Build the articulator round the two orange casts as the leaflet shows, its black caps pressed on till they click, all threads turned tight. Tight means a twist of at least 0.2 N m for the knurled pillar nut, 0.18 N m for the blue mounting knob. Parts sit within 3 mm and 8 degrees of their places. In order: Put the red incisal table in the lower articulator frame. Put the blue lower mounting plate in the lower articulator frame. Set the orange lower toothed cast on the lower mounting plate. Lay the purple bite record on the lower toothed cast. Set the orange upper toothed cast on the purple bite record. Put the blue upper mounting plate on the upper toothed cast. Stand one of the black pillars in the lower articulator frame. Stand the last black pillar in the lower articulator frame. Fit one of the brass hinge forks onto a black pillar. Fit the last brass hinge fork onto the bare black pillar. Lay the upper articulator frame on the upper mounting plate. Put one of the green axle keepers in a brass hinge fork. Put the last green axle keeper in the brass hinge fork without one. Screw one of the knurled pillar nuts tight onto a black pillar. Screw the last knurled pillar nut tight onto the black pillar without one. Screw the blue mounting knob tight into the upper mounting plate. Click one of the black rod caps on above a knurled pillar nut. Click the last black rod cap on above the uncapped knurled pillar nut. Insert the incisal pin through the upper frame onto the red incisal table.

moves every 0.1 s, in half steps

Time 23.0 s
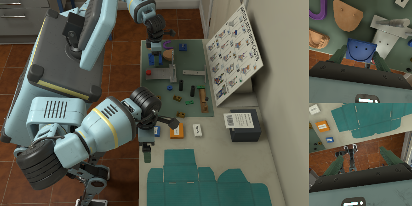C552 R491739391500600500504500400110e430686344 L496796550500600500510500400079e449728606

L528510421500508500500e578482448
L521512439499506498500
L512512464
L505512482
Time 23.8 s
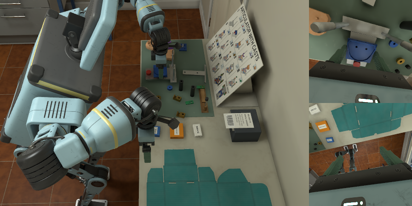C552 R491739391500600500504500400110e430686344 L502800533500600500504500400079e463726597

hold
hold
L500502500
L500506500
L500506500
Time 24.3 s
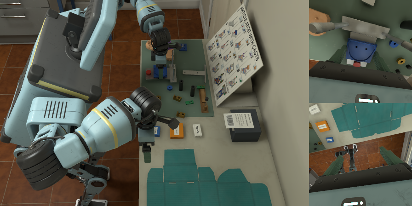C552 R491739391500600500504500400110e430686344 L502800533500600500503500400079e463726597

L502506499
L502508499
L500508500
L498508501
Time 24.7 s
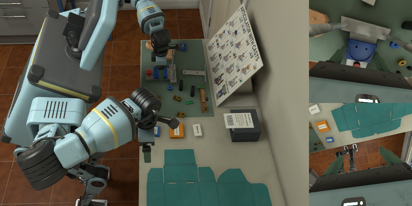C552 R491739391500600500504500400110e430686344 L502802533500600500504500400079e464727597

L500506500
L500506500
L500506500
L500504500
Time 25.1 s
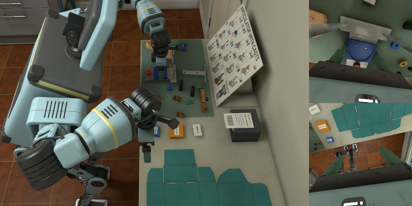C552 R491739391500600500504500400110e430686344 L502803533500600500503500400079e464728597

L500500500
hold
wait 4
L500500500500500500510
L500500500500500500508
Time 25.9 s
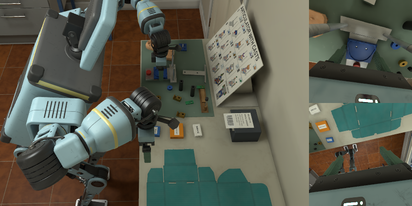C552 R491739391500600500504500400110e430686344 L502803533500600500503500400087e464728597

hold
hold
L499496503
L498480508500494500500
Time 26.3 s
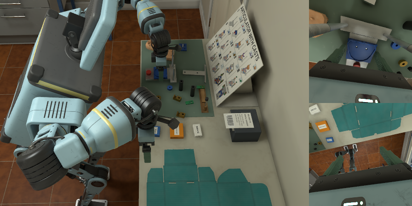C552 R491739391500600500504500400110e430686344 L502803533500600500503500400087e464728597

L494468520500484500482
L487466546499464498500
L481472571500446500500
L477480588500434500500
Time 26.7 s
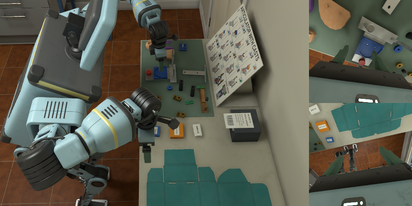C552 R491739391500600500504500400110e430686344 L500796543500600500529500404069e454727604

L477486595500428500500
L476490596500426500500e413514539
L476492596500426500500
L475494594500428500500
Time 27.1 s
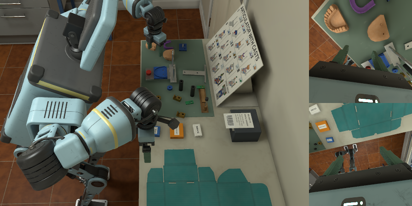C552 R491739391500600500504500400110e430687344 L494793564500600500575500434069e435731613

L476496593500428500500
L477498588500432500500
L482502576500442500500
L487510554503460501500
